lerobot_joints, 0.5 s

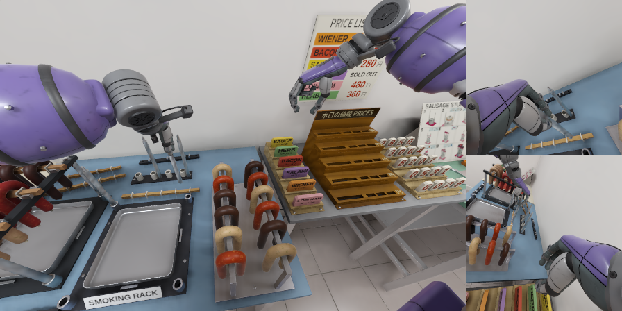R joints 128 75 -80 81 112 -81 -36, 509 -400 1116, 0 0 -100, 71 71 0, 30, tips 15 24 124, 24 70 125, 7 69 125, -10 40 66. L joints 126 25 -95 99 58 -78 80, 581 11 1025, 5 -1 -100, -100 -1 -5, 5, tips 15 -35 124, 24 -54 125, 6 -56 125, -10 -42 57. Torso joints 420. Base. Camera 169 -31 1310, 71 -28 -64, -37 -93 0
{"right_j1.pos": 127.9, "right_j2.pos": 74.7, "right_j3.pos": -79.8, "right_j4.pos": 81.0, "right_j5.pos": 111.9, "right_j6.pos": -81.0, "right_j7.pos": -36.2, "right_grip.pos": 31, "right_thumb_x.pos": 15.0, "right_thumb_y.pos": 24.3, "right_thumb_z.pos": 124.0, "right_index_x.pos": 24.2, "right_index_y.pos": 69.5, "right_index_z.pos": 125.0, "right_middle_x.pos": 6.7, "right_middle_y.pos": 69.2, "right_middle_z.pos": 125.3, "right_ring_x.pos": -10.0, "right_ring_y.pos": 40.5, "right_ring_z.pos": 66.0, "left_j1.pos": 125.5, "left_j2.pos": 24.6, "left_j3.pos": -94.9, "left_j4.pos": 99.3, "left_j5.pos": 58.4, "left_j6.pos": -77.7, "left_j7.pos": 80.1, "left_grip.pos": 5, "left_thumb_x.pos": 15.4, "left_thumb_y.pos": -35.4, "left_thumb_z.pos": 123.8, "left_index_x.pos": 23.8, "left_index_y.pos": -53.8, "left_index_z.pos": 124.9, "left_middle_x.pos": 6.3, "left_middle_y.pos": -56.0, "left_middle_z.pos": 124.9, "left_ring_x.pos": -9.7, "left_ring_y.pos": -41.9, "left_ring_z.pos": 56.5, "t1.pos": 419.7, "forward.pos": 0.0, "left.pos": 0.0, "turn_left.pos": 0.0}

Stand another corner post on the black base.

{"right_j1.pos": 127.7, "right_j2.pos": 74.7, "right_j3.pos": -79.9, "right_j4.pos": 81.1, "right_j5.pos": 111.8, "right_j6.pos": -80.9, "right_j7.pos": -36.2, "right_grip.pos": 31, "right_thumb_x.pos": 15.1, "right_thumb_y.pos": 25.1, "right_thumb_z.pos": 123.9, "right_index_x.pos": 24.2, "right_index_y.pos": 69.6, "right_index_z.pos": 125.5, "right_middle_x.pos": 6.6, "right_middle_y.pos": 69.4, "right_middle_z.pos": 125.4, "right_ring_x.pos": -10.0, "right_ring_y.pos": 40.5, "right_ring_z.pos": 65.8, "left_j1.pos": 124.3, "left_j2.pos": 22.6, "left_j3.pos": -95.9, "left_j4.pos": 106.6, "left_j5.pos": 55.9, "left_j6.pos": -85.1, "left_j7.pos": 92.4, "left_grip.pos": 0, "left_thumb_x.pos": 16.5, "left_thumb_y.pos": -49.6, "left_thumb_z.pos": 119.1, "left_index_x.pos": 21.8, "left_index_y.pos": -47.0, "left_index_z.pos": 122.3, "left_middle_x.pos": 5.6, "left_middle_y.pos": -48.3, "left_middle_z.pos": 121.0, "left_ring_x.pos": -10.2, "left_ring_y.pos": -42.4, "left_ring_z.pos": 56.0, "t1.pos": 420.5, "forward.pos": 0.0, "left.pos": 0.2, "turn_left.pos": 0.0}
